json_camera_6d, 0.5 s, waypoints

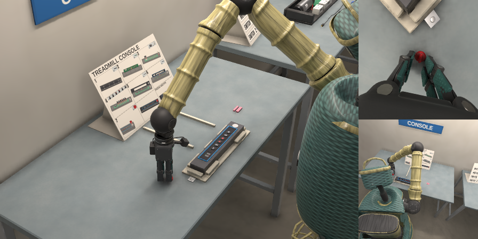R -50 191 1729, 1 82 57, -5 57 -82, 28. Base. Camera 1171, 0 -82 -57
{"arm": {"position": [-0.050, 0.191, 1.729], "rotation": [0.999, 0.024, -0.048, -0.053, 0.570, -0.820], "gripper": 0.028}, "base": [0.000, 0.000, 0.000]}

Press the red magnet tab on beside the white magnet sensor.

{"arm": {"position": [-0.050, 0.190, 1.728], "rotation": [0.999, 0.022, -0.050, -0.053, 0.570, -0.820], "gripper": 0.000}, "base": [0.000, 0.000, 0.000]}
